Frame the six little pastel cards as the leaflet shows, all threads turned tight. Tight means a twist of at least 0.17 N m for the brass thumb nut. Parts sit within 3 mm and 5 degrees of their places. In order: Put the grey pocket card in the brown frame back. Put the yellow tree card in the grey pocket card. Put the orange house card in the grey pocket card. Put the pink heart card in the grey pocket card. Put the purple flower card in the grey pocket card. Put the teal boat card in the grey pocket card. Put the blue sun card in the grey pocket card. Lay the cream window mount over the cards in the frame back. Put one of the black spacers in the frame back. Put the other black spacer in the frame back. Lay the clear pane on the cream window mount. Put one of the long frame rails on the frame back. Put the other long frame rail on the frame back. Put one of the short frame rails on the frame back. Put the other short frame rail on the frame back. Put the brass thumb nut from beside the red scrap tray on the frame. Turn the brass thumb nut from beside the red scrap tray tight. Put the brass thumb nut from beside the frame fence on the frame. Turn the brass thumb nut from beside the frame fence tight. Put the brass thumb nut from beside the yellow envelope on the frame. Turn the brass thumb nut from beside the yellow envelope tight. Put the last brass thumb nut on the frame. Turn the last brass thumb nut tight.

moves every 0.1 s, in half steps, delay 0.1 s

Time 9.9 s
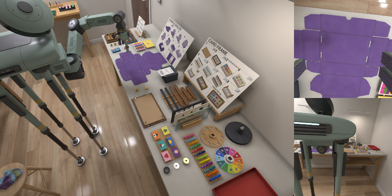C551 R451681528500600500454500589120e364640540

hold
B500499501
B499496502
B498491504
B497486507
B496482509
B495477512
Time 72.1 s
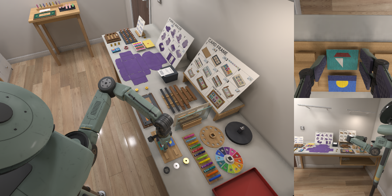C551 R518726344500600500463500593061e445657398

hold
hold
R499500502500500500491
hold
hold
hold
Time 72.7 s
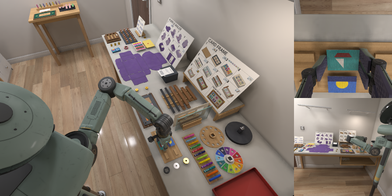C551 R518726344500600500463500593056e445657398

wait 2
R500482500e495484497
R499462502
R498440504
R496430509
R488444530500500500500
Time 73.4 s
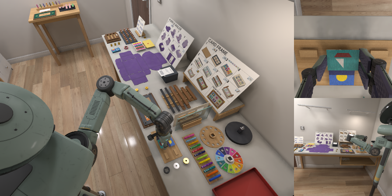C551 R517719344501600500463500593056e443654397

R479468554e450490507
R468486580e430502513
R462496593e422512514
R460502598e421516511
R459502600
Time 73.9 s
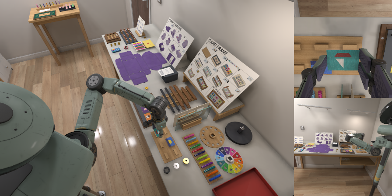C551 R511710360501600500463501593056e429652399

R459500600
R460500598
R461500601e444512497
R459500600e447508495
R459500600e452510495
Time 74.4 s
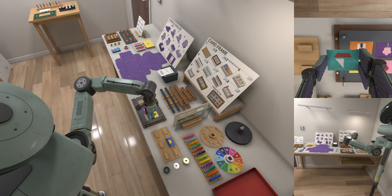C551 R500710387501600499463501593056e410657400

R458502602e458512495
R461502601e467510495
R460502598e471508495
R464506589
R469514574
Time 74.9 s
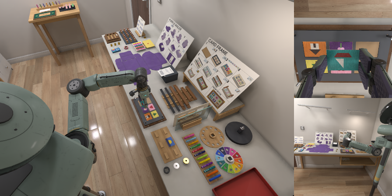C551 R489711413501600499463501593056e400660399

R482536547
R491554523
R499554506e495522502
R502540501
R501520498
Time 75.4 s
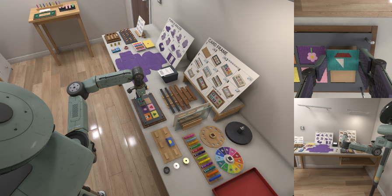C551 R485720425500600500463500593056e398666399

R501508498
hold
hold
R499504502
R499508502502500501500
R499506502
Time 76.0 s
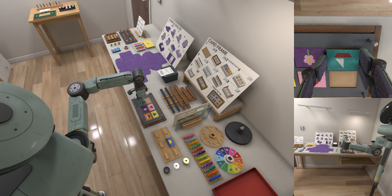C551 R485723425501600500463500593056e398667399

hold
hold
hold
R500500500498500499500
hold
hold
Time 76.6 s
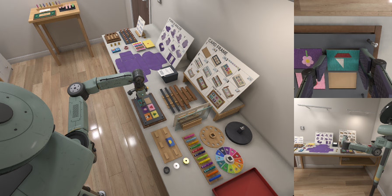C551 R485724425501600500463500593056e398668399

hold
R500500500499500502500
hold
R503500499499500502500
hold
hold
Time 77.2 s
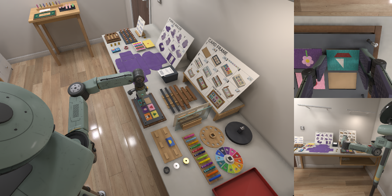C551 R485724425500600499463500593056e398668399

hold
R500500500500500500510
R499500502500500500504
hold
hold
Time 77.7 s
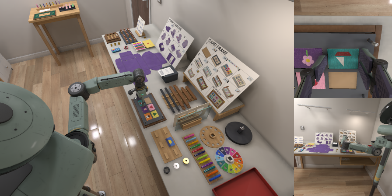C551 R485724425499600499463500593060e399668399

hold
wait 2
R500482500
R500460500
R503440495e506466496
R510438483e511462496
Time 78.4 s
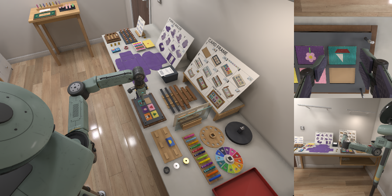C551 R485718425500600499463500593060e399666399

R524454458e516474499
R541480433e525486503
R552494414e535490506
R556498405e539488506
R559500400e548488505
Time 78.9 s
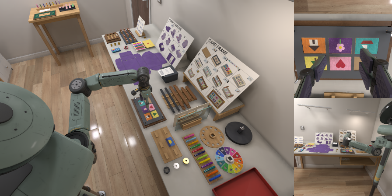C551 R494710410499600500463500593060e404660399

R559500400e553490505
R558500401e560490504
R558500401501502498500e564490502
R557500403e570488498
R558500401e576488494
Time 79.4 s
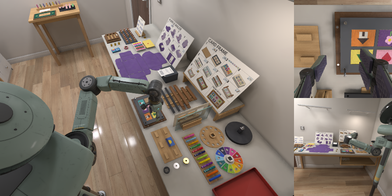C551 R510710383500600501463499593060e419656400

R557500403e578486491
R558500401
R556500405
R552504410
R541518429e564500482
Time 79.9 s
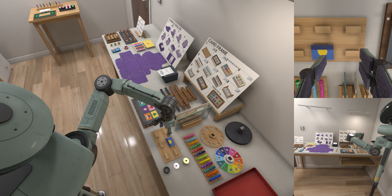C551 R525710357500600501463499593060e441653397

R528534456e541508489
R515542478e521516497
R504538495
R499522502
hold
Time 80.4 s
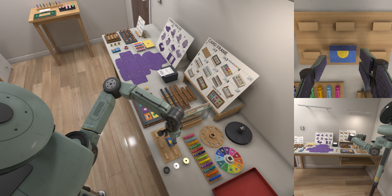C551 R530719349500600500463500593060e452656395

hold
hold
R500514500
R500528500
R501532498
R503526499
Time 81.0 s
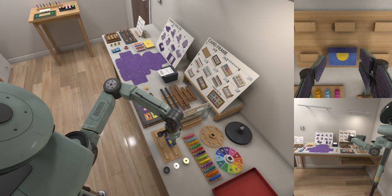C551 R530722349500600500463500593060e452658395

R500516500
hold
hold
hold
R500500500500500500492
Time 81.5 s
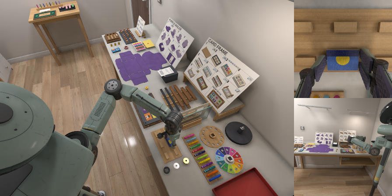C551 R530726349500600500463500593060e453660396

hold
hold
hold
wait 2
R500482500
R499462502e495476496
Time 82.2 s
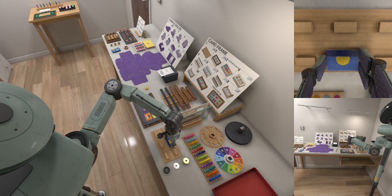C551 R530726349500600500463500593056e453660396

R498440504e491468496
R496430509e487466496
R488446530e472476502
R479468554
R467488578
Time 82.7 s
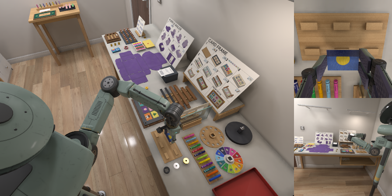C551 R529712352500600500464500593056e449653395

R460496594
R457500599e427510518
R459500600e430506513
R458502602e436508509
R458502602e439510506
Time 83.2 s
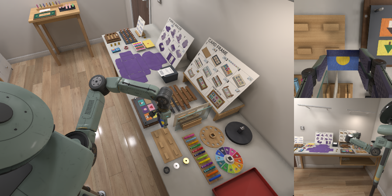C551 R519710375500600500464500593056e431655400

R460500598e445510505
R459500600e450510503
R459500600e457510502
R457500599e462506500
R457500599
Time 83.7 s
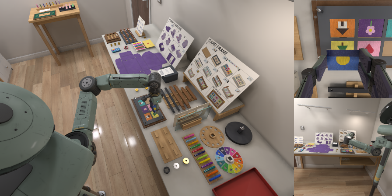C551 R508710402500600500464500593056e417658401

R457502599
R465508587
R471516575
R480536546e490514502
R489552523e490520502
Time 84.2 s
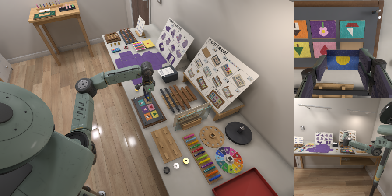C551 R497712426500600500464500593056e411662401

R498552508e496522503
R502540501
R501522498
hold
hold
